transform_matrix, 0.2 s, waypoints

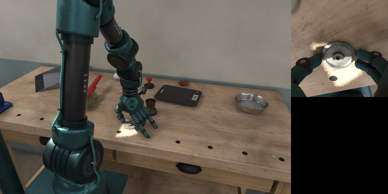R 337 -64 7, 1 1 -100, -31 -95 -1, 58, tips 0 -40 133, 35 101 131, 12 35 135, -12 35 135, -35 101 131. Camera -395 -315 562, 85 22 -48, 25 -97 0
matrix: 0.951 -0.310 0.006 0.337 -0.310 -0.951 0.011 -0.064 0.002 -0.012 -1.000 0.007; gripper: 0.058; thumb: 0.000 -0.040 0.133; index: 0.035 0.101 0.131; middle: 0.012 0.035 0.135; ring: -0.012 0.035 0.135; little: -0.035 0.101 0.131

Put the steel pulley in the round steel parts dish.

matrix: 0.950 -0.312 -0.002 0.336 -0.312 -0.950 0.002 -0.065 -0.003 -0.001 -1.000 -0.003; gripper: 0.047; thumb: 0.000 -0.034 0.129; index: 0.035 0.103 0.129; middle: 0.012 0.030 0.130; ring: -0.012 0.030 0.130; little: -0.035 0.103 0.129
